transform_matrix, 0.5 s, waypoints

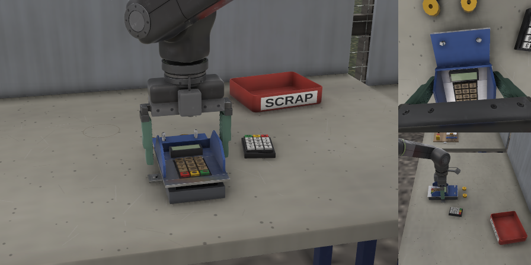R 550 79 42, 0 0 -100, -43 -90 0, 110. Base. Camera -78 519 390, 74 -55 -38, -60 -80 -1
matrix: 0.903 -0.430 -0.002 0.550 -0.430 -0.903 0.002 0.079 -0.002 -0.001 -1.000 0.042; gripper: 0.110
base: 0.000 0.000 0.000

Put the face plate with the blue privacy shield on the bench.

matrix: 0.903 -0.429 -0.001 0.550 -0.429 -0.903 0.002 0.079 -0.002 -0.001 -1.000 0.042; gripper: 0.073
